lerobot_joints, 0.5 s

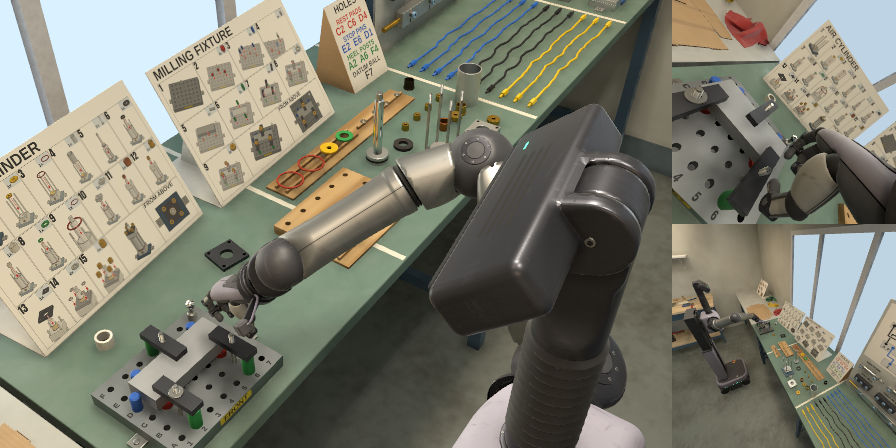R joints 124 38 44 106 -111 -45 78, 556 -114 935, 1 0 -100, 100 0 1, 19, tips 14 18 91, 14 62 92, 5 36 62, -9 34 55. Torso joints 753. Base. Camera -36 446 1819, 44 -62 -65, -82 -57 -1
{"j1.pos": 123.8, "j2.pos": 38.3, "j3.pos": 43.9, "j4.pos": 106.3, "j5.pos": -111.1, "j6.pos": -45.4, "j7.pos": 78.0, "grip.pos": 23, "thumb_x.pos": 14.2, "thumb_y.pos": 17.6, "thumb_z.pos": 90.7, "index_x.pos": 13.7, "index_y.pos": 61.5, "index_z.pos": 91.7, "middle_x.pos": 5.2, "middle_y.pos": 36.4, "middle_z.pos": 62.3, "ring_x.pos": -8.6, "ring_y.pos": 34.0, "ring_z.pos": 55.0, "t1.pos": 753.4, "forward.pos": 0.0, "left.pos": 0.0, "turn_left.pos": 0.0}

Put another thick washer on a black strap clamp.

{"j1.pos": 129.2, "j2.pos": 58.6, "j3.pos": 35.0, "j4.pos": 101.2, "j5.pos": -103.3, "j6.pos": -37.8, "j7.pos": 48.8, "grip.pos": 23, "thumb_x.pos": 14.2, "thumb_y.pos": 17.6, "thumb_z.pos": 90.7, "index_x.pos": 13.7, "index_y.pos": 62.0, "index_z.pos": 91.3, "middle_x.pos": 5.2, "middle_y.pos": 36.4, "middle_z.pos": 62.4, "ring_x.pos": -8.6, "ring_y.pos": 33.8, "ring_z.pos": 54.3, "t1.pos": 753.4, "forward.pos": -0.1, "left.pos": 0.1, "turn_left.pos": 0.0}
